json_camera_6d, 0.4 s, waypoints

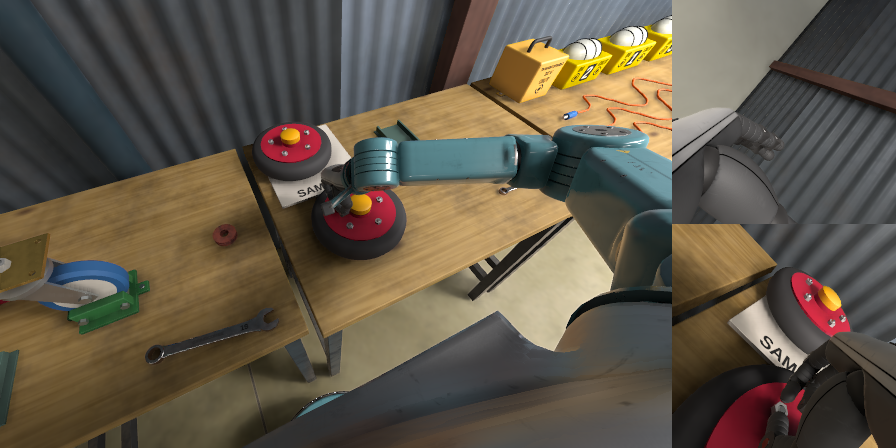R 0 -41 623, 1 59 81, -46 -71 53, 5, tips 18 32 106, 18 61 108, 7 43 72. L -552 -115 -35, -34 -77 53, 91 -12 41, 96, tips 15 12 123, 21 -106 124, 4 -106 125. Base. Head -25 54. Camera 535, 0 -59 -81
{"right": {"position": [0.000, -0.041, 0.623], "rotation": [-0.886, 0.381, -0.264, -0.464, -0.713, 0.526], "gripper": 0.005, "thumb": [0.018, 0.032, 0.106], "index": [0.018, 0.061, 0.108], "middle": [0.007, 0.043, 0.072]}, "left": {"position": [-0.552, -0.115, -0.035], "rotation": [0.250, -0.623, -0.741, 0.905, -0.121, 0.407], "gripper": 0.096, "thumb": [0.015, 0.012, 0.123], "index": [0.021, -0.106, 0.124], "middle": [0.004, -0.106, 0.125]}, "base": [0.000, 0.000, 0.000], "head": [-0.438, 0.941]}

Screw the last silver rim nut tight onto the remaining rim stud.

{"right": {"position": [0.001, -0.041, 0.622], "rotation": [-0.972, 0.193, -0.137, -0.237, -0.780, 0.579], "gripper": 0.000, "thumb": [0.018, 0.040, 0.103], "index": [0.020, 0.052, 0.104], "middle": [0.007, 0.043, 0.073]}, "left": {"position": [-0.552, -0.115, -0.035], "rotation": [0.249, -0.624, -0.741, 0.905, -0.122, 0.408], "gripper": 0.096, "thumb": [0.015, 0.012, 0.123], "index": [0.021, -0.106, 0.124], "middle": [0.004, -0.106, 0.125]}, "base": [0.000, 0.000, 0.000], "head": [-0.438, 0.941]}
